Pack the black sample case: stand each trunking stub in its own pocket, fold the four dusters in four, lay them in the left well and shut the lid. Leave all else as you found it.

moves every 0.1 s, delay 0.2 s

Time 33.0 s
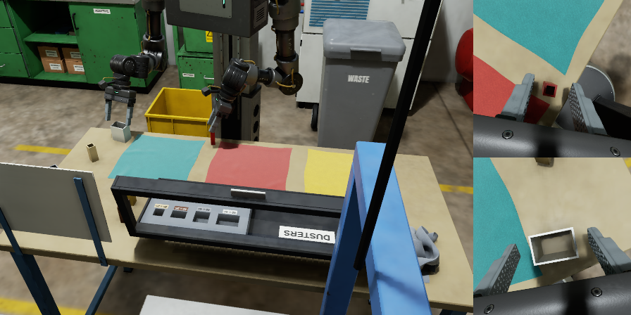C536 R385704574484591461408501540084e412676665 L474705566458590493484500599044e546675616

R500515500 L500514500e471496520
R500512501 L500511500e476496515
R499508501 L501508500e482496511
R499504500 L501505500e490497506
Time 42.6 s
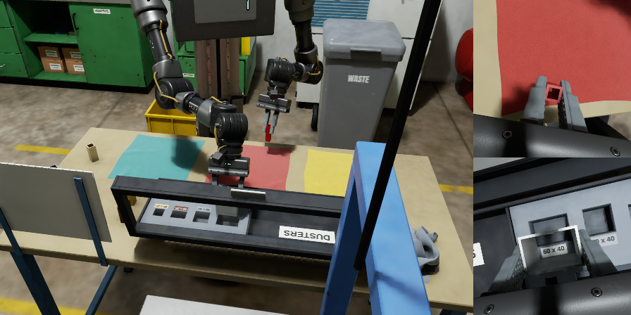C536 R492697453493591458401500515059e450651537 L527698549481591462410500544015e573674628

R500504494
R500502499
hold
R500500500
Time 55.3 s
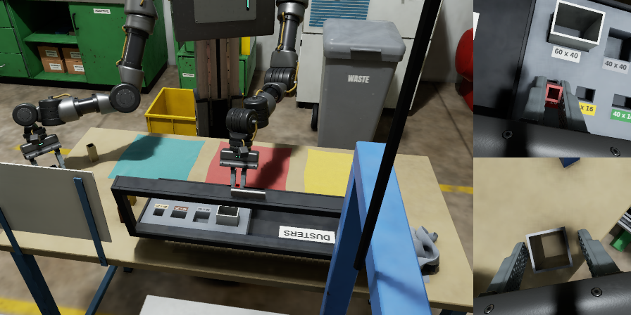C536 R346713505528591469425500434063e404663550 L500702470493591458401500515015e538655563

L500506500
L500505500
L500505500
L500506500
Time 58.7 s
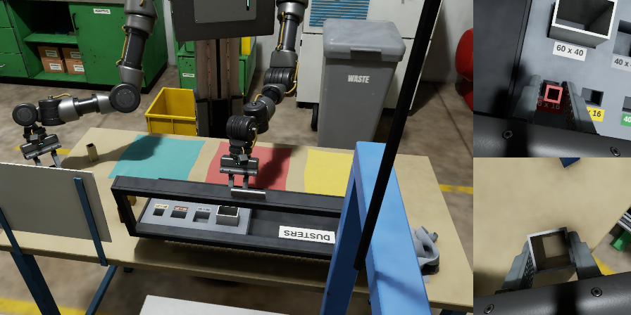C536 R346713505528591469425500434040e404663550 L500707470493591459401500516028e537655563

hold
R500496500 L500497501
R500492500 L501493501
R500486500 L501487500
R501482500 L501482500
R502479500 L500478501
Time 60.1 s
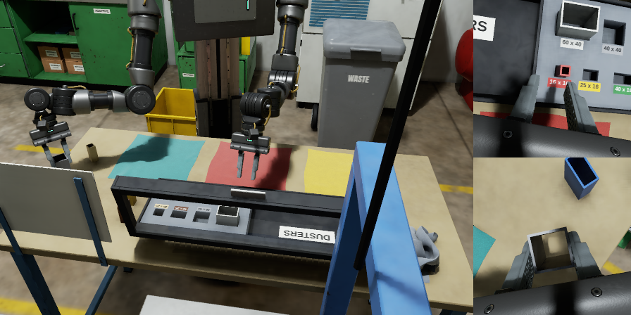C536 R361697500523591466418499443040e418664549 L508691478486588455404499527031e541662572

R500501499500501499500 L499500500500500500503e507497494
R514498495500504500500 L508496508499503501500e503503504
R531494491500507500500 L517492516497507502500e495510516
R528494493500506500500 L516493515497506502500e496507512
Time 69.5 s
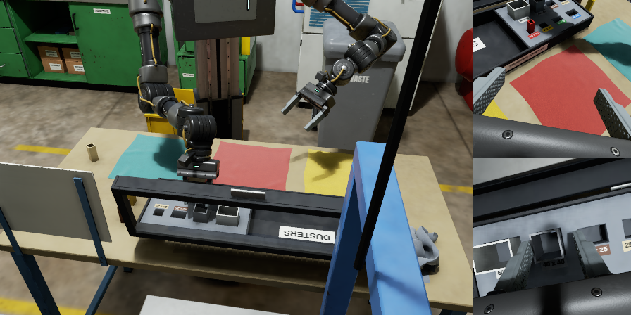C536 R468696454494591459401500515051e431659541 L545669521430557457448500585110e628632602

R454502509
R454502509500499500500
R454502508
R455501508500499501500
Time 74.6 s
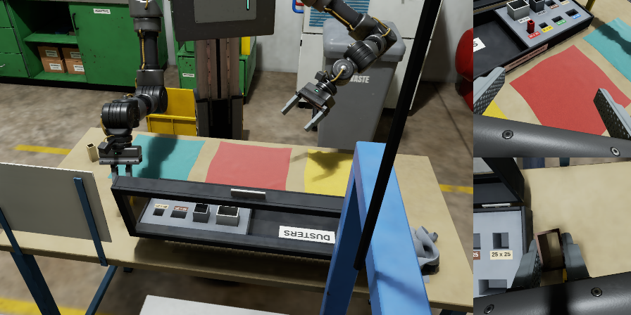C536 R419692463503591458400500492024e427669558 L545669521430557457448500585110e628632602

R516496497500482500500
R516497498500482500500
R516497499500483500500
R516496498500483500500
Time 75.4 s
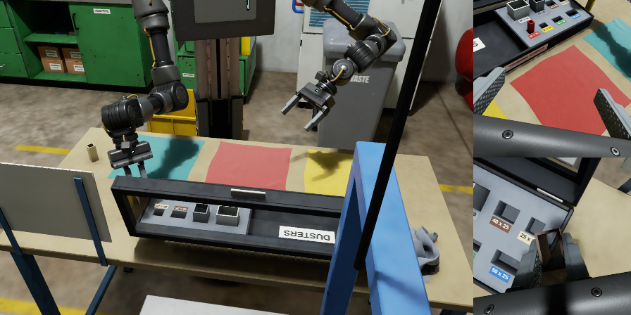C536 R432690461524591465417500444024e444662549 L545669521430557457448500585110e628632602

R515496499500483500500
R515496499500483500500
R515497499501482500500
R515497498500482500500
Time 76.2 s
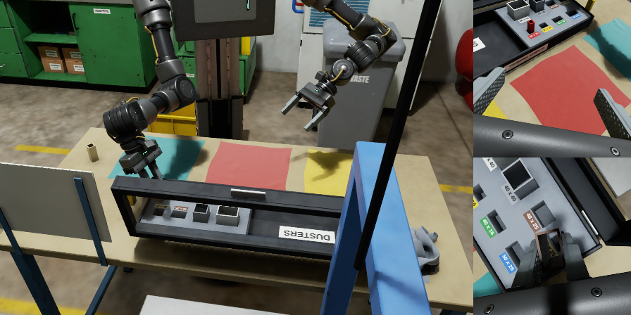C536 R445687459538591481456500410024e450653539 L545669521430557457448500585110e628632602

R515497499500483500500
R515500497500486500500
R515504495500489500500
R514510495500493500500
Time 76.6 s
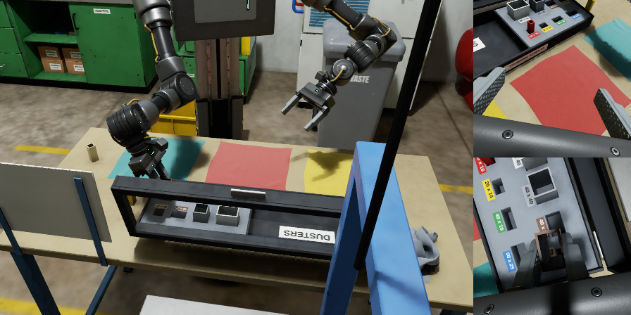C536 R452686459541591491479500402024e451649535 L545669521430557457448500585110e628632602

R513514494
R509516495
R506516497
R502516499
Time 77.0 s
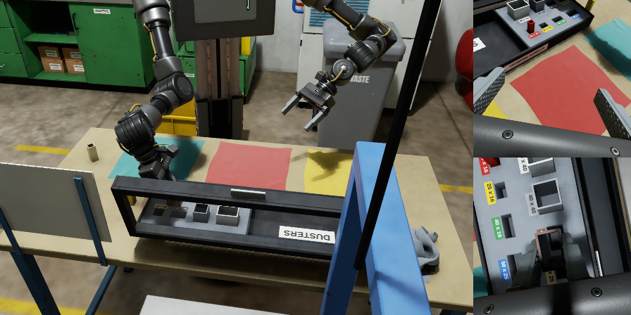C536 R457693456541591494485500401024e448649534 L545669521430557457448500585110e628632602

R500515500
R500511500
R500507500
hold
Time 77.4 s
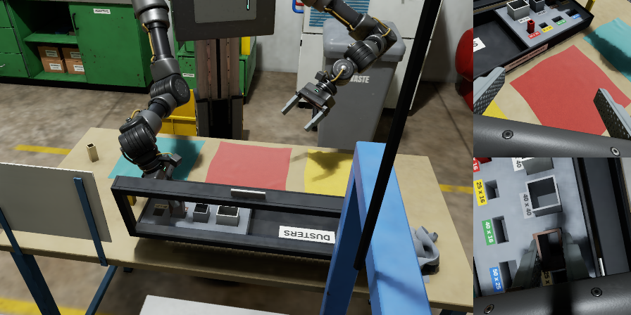C536 R458698456541591494485500401024e446651534 L545669521430557457448500585110e628632602

hold
R500500500
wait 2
R500500501
R500501501
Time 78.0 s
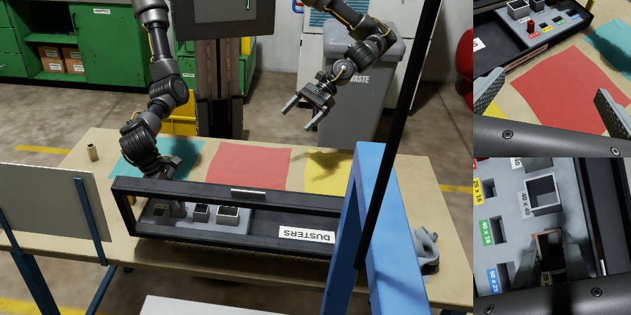C536 R458699456541591493485500401024e445651535 L545669521430557457448500585110e628632602

R501503501
R501504500
R500505500
R500505500
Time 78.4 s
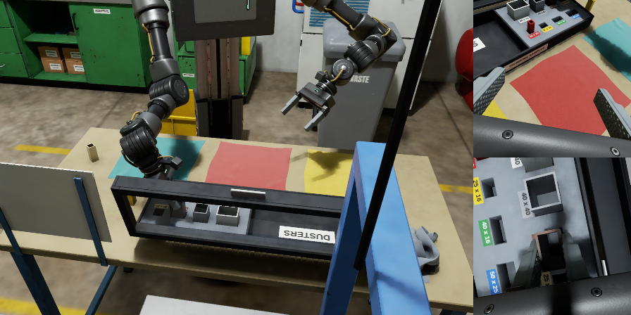C536 R458700456541591493485500401024e445651535 L545669521430557457448500585110e628632602

R500505500
R500505500
R500505500
R500506501
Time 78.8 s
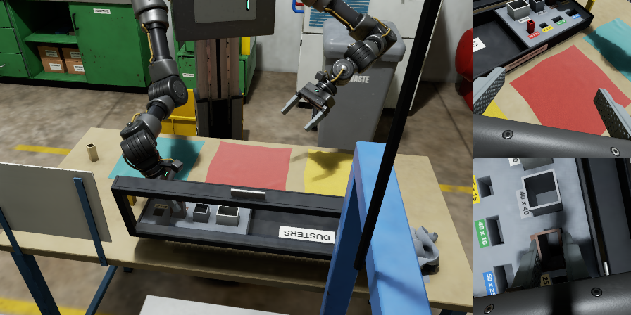C536 R458702456541591493485500401024e444652535 L545669521430557457448500585110e628632602

R500506501
R500505500
R500505500
R500505500
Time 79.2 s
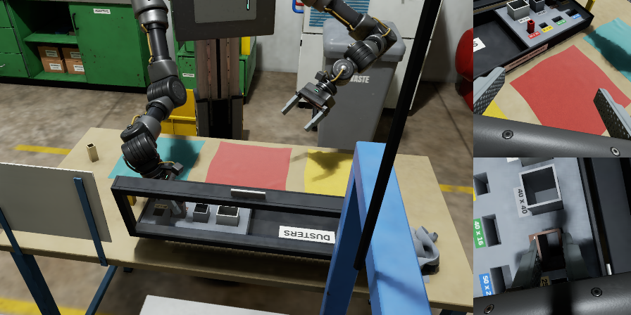C536 R458704456541591493485500401024e443652535 L545669521430557457448500585110e628632602

R499506501
R499505500
R500505500
R500504500
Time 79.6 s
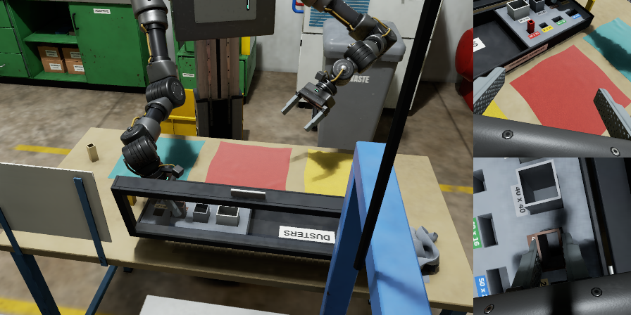C536 R458707457541591494485500401024e442653535 L545669521430557457448500585110e628632602

R500503500
hold
L499500500
hold
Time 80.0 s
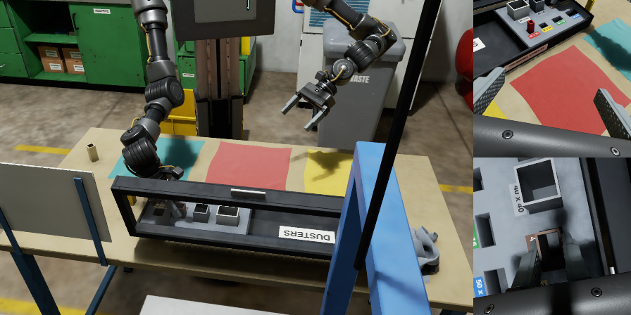C536 R458707456542591493485500401024e441653535 L545669521430557457448500585110e628632602

R500500500 L500500499
hold
hold
hold
hold
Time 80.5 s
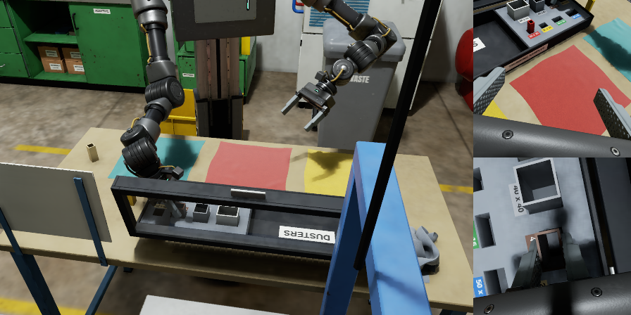C536 R458707456541591493485500401024e441653535 L545669521430557457448500585110e628632602

hold
R499501500500500500511
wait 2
R500500500
hold
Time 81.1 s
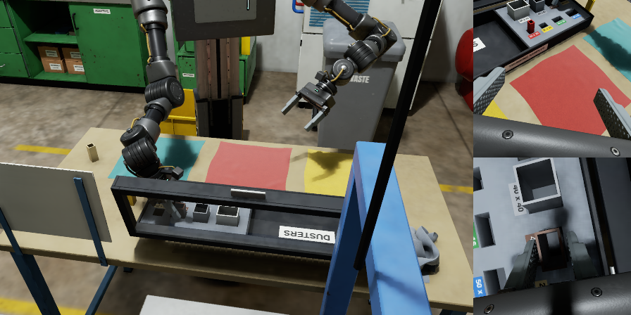C536 R458708456541591493485500401035e441653535 L545669521430557457448500585110e628632602

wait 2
R500496500
R500491500
R500485500
R500480501
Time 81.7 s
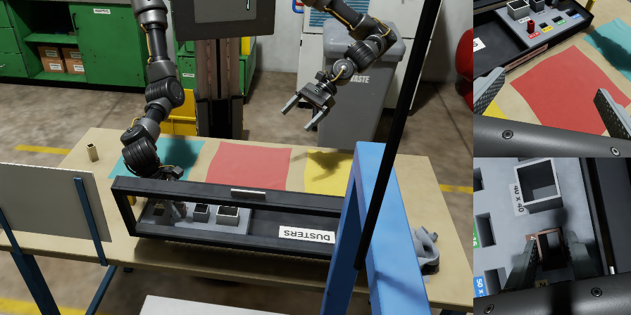C536 R458706456541591493485500401035e442652535 L545669521430557457448500585110e628632602

R498477502
R494478504500500500503
R483485510
R474492516500500500505
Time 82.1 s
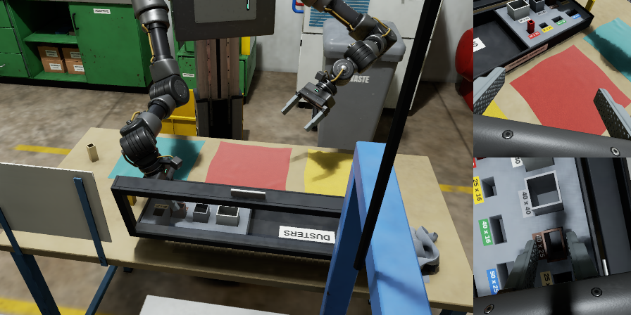C536 R457697457541591493485499401035e446651535 L545669521430557457448500585110e628632602

R464498522
R460501525500500500507
R458503527
R458504527501501500500
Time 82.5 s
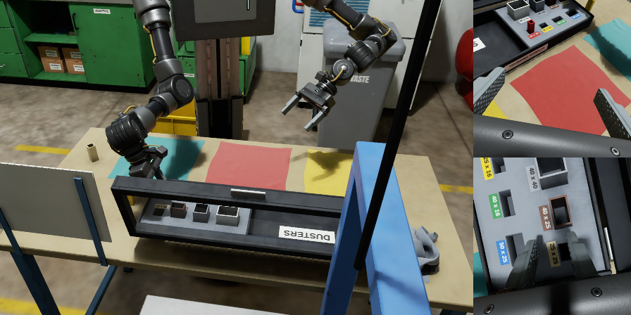C536 R444695465542591492484499401043e449653538 L545669521430557457448500585110e628632602

R462503524
R466503521e492508507
R468503519e485516516
R470506519500500501503e478521522
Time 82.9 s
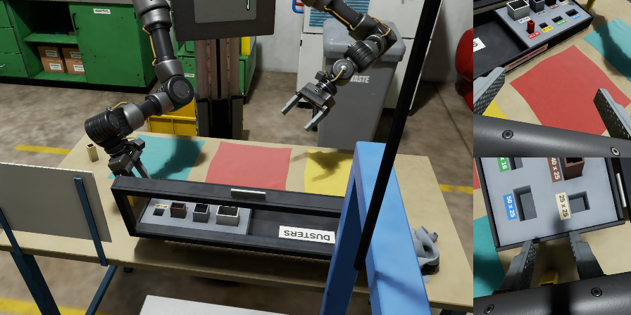C536 R426696476542590493483500401042e448655540 L545669521430557457448500585110e628632602

R474509516e475521523
R483514511e480515517
R491518506e489508510
R498520502
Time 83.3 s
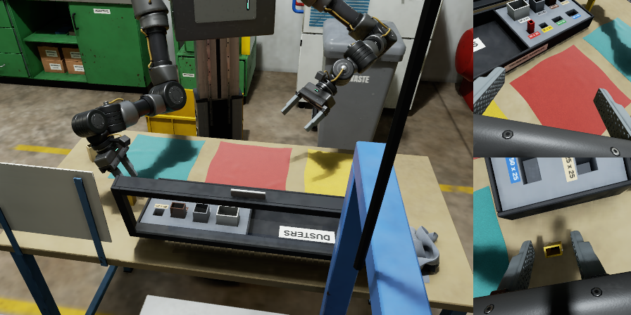C536 R417701482541591492483499401045e439663549 L545669521430557457448500585110e628632602

R500521500
R500520500
R499518500
R499513500
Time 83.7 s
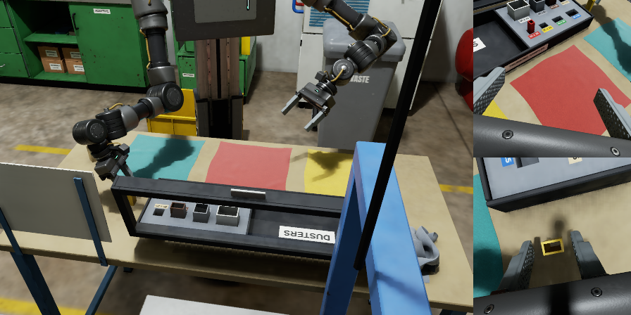C536 R417709482541591493483500401045e438664550 L545669521430557457448500585110e628632602

R500508500
R500504500
hold
hold
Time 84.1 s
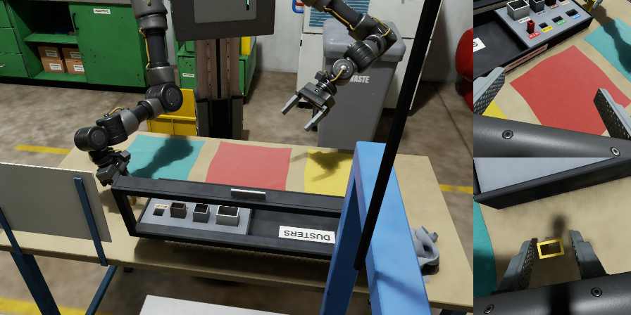C536 R417713482541591492483499401045e437664551 L545669521430557457448500585110e628632602

hold
R500500500500500500496
hold
hold
R500499500500500500496
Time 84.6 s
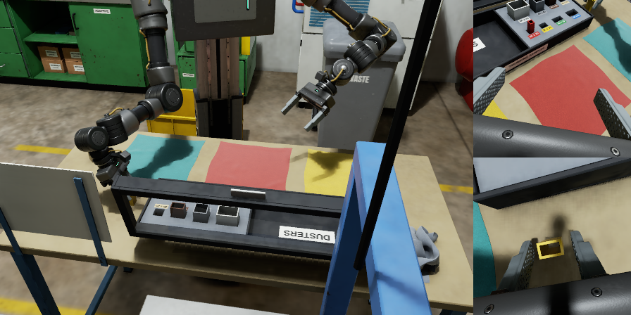C536 R417713482541591492483499401043e437664551 L545669521430557457448500585110e628632602

R500499500500500500496
R500500500500500500496
R500500500500500500496
R500500500500500500496
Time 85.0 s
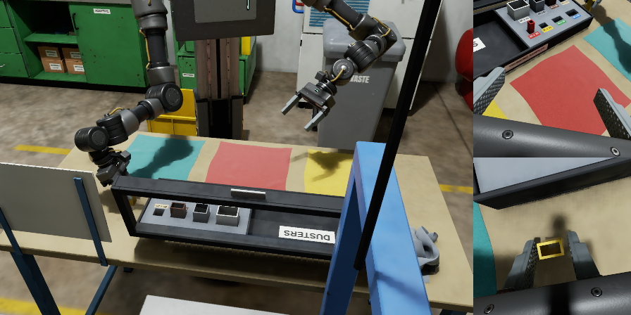C536 R417713482541591492483499401035e437664551 L545669521430557457448500585110e628632602

R500500500500500500496
R500500500500500500496
R500500500500500500496
R499500500500500500496
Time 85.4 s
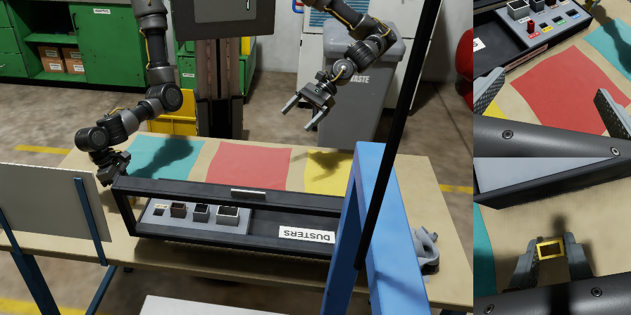C536 R417713482541591493483499401025e437664551 L545669521430557457448500585110e628632602

R499500500500500500496
hold
R500500500500500500496
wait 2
R500496500
R500492500
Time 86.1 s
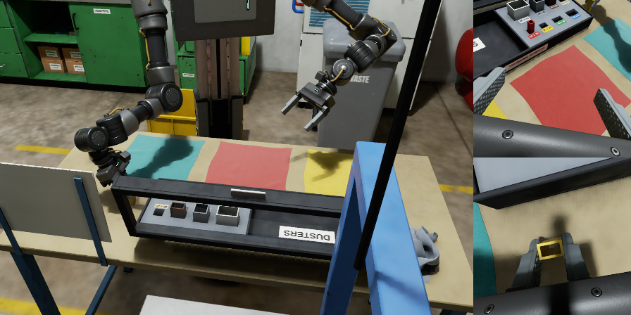C536 R417713482541591493483500401025e437664551 L545669521430557457448500585110e628632602

R501487500500502500500
R501485500500504499500
R501484500500507499500
R501486500500511500500
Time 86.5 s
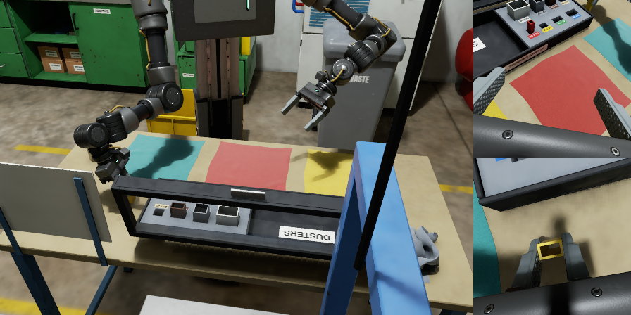C536 R417708482541591491480499402025e438664551 L545669521430557457448500585110e628632602

R501488500500514500500
R501490499500517500500
R501490499500517500500
R502490499500517500500
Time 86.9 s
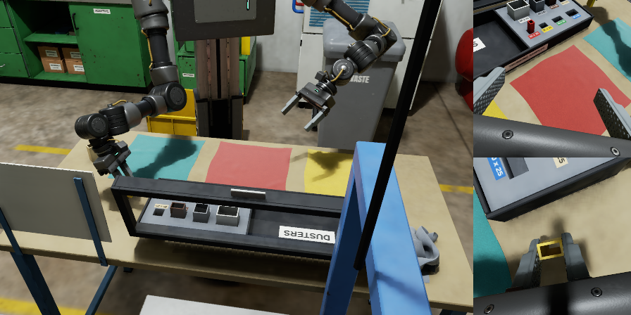C536 R417703481539591483462499408025e441664553 L545669521430557457448500585110e628632602

R502490499500517500500
R501490499500517500500
R501491500500518499500
R501490499500518499500
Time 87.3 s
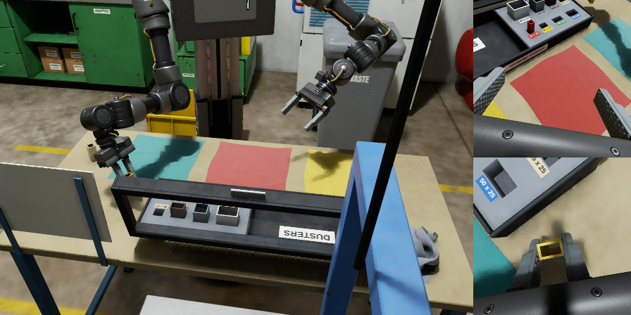C536 R418699481533591475440499420025e443666557 L545669521430557457448500585110e628632602

R504491499500517500500
R508492499500517500500
R519493497500517500500
R530494496500517500500
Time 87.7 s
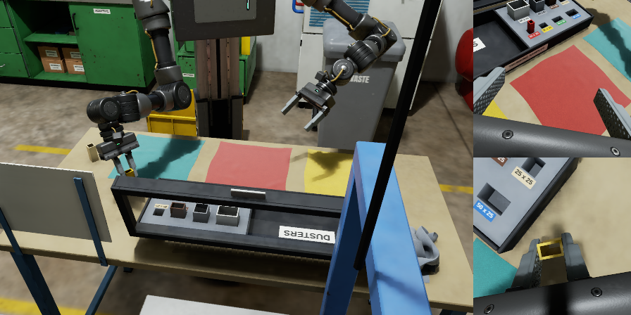C536 R419695481526591467422500438025e443668562 L545669521430557457448500585110e628632602

R539496496500517500500
R544496495500517500500
R547496495499517499500
R547497495499517499500
